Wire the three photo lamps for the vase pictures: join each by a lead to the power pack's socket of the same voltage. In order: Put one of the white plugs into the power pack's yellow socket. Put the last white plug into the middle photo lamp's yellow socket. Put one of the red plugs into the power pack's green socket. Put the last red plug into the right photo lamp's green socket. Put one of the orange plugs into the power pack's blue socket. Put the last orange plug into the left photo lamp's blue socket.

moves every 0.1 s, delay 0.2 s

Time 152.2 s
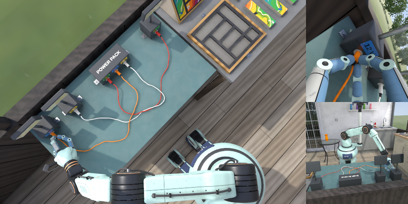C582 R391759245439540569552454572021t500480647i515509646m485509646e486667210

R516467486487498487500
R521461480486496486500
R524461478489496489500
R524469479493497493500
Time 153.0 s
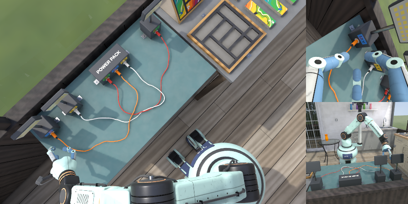C582 R406735231448569550536464586035t500474647i522512647m478513647e504635211

hold
hold
hold
hold
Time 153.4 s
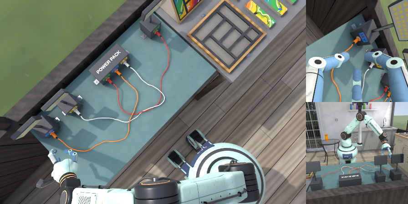C582 R407734230449571549535465587035t500474647i522512647m478513647e505634211

hold
hold
hold
hold
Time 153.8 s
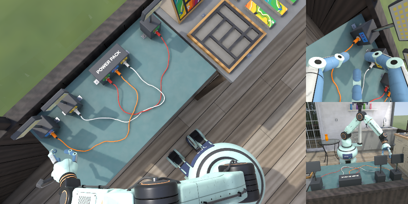C582 R407734230449571549535465587035t500474647i522512647m478513647e505635211

hold
hold
hold
hold
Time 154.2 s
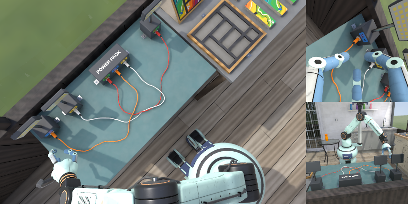C582 R407734230449571549535465587035t500474647i522512647m478513647e505635211

done
